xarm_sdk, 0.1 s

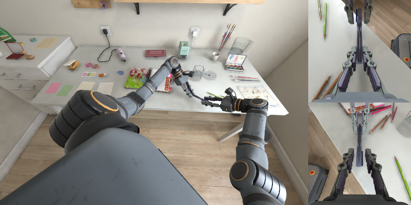R 597 135 60, -9 84 -54, 99 14 5, 28. L 583 233 50, 15 -71 -68, -99 -15 -7, 12. Camera 104 56 592, 39 43 -82, 74 -67 0
right.set_servo_cartesian([597.3, 135.2, 59.8, 174.2, -57.2, 103.1])
right.set_gripper_position(222)
left.set_servo_cartesian([583.2, 233.0, 50.2, -174.1, -46.5, -85.9])
left.set_gripper_position(92)

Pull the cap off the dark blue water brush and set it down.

right.set_servo_cartesian([596.9, 135.4, 60.3, 173.8, -56.7, 103.5])
right.set_gripper_position(0)
left.set_servo_cartesian([582.9, 232.7, 50.6, -174.9, -46.6, -85.4])
left.set_gripper_position(0)
